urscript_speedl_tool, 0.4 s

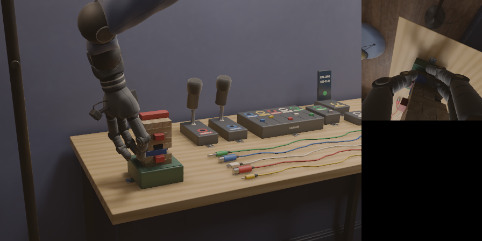R -114 436 1064, 24 97 9, -65 9 75, 19, tips 0 -21 176, 15 19 178, -15 22 178. Base. Camera 532, 0 31 95, 100 0 0

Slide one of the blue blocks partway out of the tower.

speedl(in_tool([0.007, 0.003, -0.003, 0.00, 0.00, 0.00]), a=5)
rq_move(224)
set_thumb([0.000, 0.000, 0.000])
set_index([0.000, 0.000, 0.000])
set_middle([0.000, 0.000, 0.000])
set_base([0.000, 0.000, 0.000])
